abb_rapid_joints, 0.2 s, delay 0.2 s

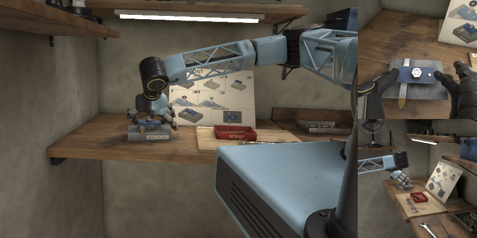R joints 25 81 79 111 49 -80 8, 808 258 71, 70 -5 -71, -7 -100 0, 83, tips 0 -56 176, 30 95 176, 0 50 178, -30 100 174. Torso joints 538. Base. Camera -182 380 326, 94 -23 -24, -23 -97 4
MoveAbsJ [25.0,80.7,79.1,110.9,49.1,-79.5,8.4], vmax, fine, tool0;
g_MoveTo 83.2;
Set_thumb [0.0,-56.2,176.1];
Set_index [30.3,95.4,176.3];
Set_middle [0.0,50.3,178.0];
Set_ring [-30.3,100.5,174.4];
Set_torso [538.0];
Set_base [0.0,0.0,0.0];

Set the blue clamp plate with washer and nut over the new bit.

MoveAbsJ [24.9,80.8,78.8,110.9,48.8,-79.3,8.6], vmax, fine, tool0;
g_MoveTo 68.7;
Set_thumb [0.0,-49.2,175.6];
Set_index [30.3,95.3,176.4];
Set_middle [0.0,39.9,177.0];
Set_ring [-30.3,100.2,174.5];
